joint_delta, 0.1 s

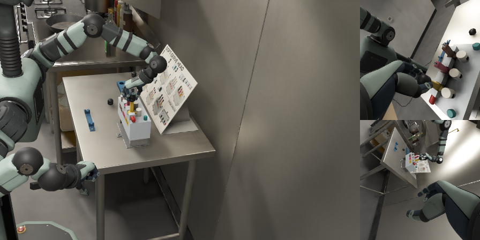R joints 129 104 90 112 83 -42 -139, 341 -385 1117, 34 17 -93, 31 91 28, 28, tips 13 11 104, 13 67 106, 5 37 62, -8 34 55. L joints 133 -1 3 74 -38 -97 -145, 466 171 1080, 0 0 -100, 99 -14 0, 18, tips 22 -24 104, 19 -57 105, 4 -53 104, -8 -36 47. Torso joints 764. Base. Camera 435 -1265 1954, 14 82 -56, 99 -10 10

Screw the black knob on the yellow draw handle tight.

R501500500503498501504501t500500500i500499500m500500499r500500500 L503487484500482501487485t488468484i498519493m501513494r500500500 B500500500
